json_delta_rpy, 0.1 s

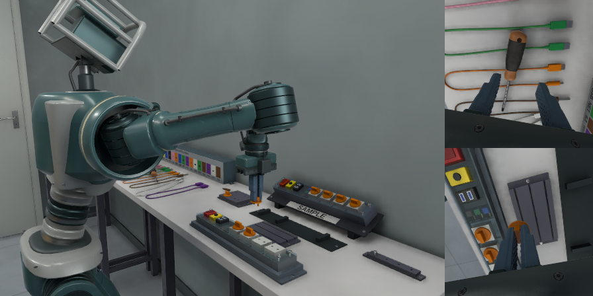R 414 -216 971, 0 0 -100, 100 -2 0, 7. L 460 590 963, 1 -1 -100, 96 -29 1, 50. Base. Camera -197 -939 1288, 56 81 -18, 82 -57 -1

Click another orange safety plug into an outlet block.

{"right": {"position": {"x": -9.8, "y": -21.0, "z": -0.2}, "rotation": {"roll": 0.0, "pitch": 0.1, "yaw": 0.2}, "grip": 0.00}}
